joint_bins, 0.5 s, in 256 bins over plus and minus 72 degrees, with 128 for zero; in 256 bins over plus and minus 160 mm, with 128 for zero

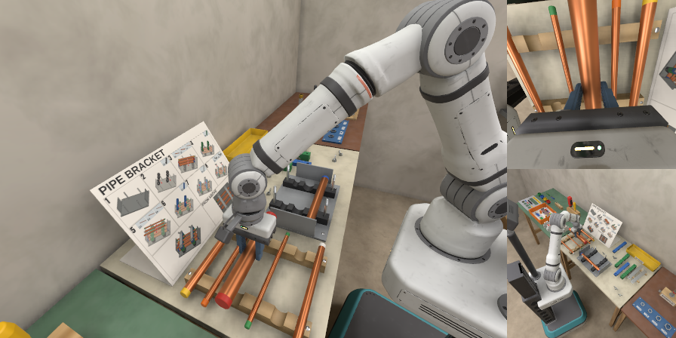R joints -46 31 100 0 48 -57, 437 394 83, 1 0 -100, 97 24 1, 34. Torso joints 491. Base. Camera 185 661 558, 55 -63 -54, -77 -64 -4

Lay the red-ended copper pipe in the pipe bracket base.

144 112 147 128 125 112 1 128 128 128 128
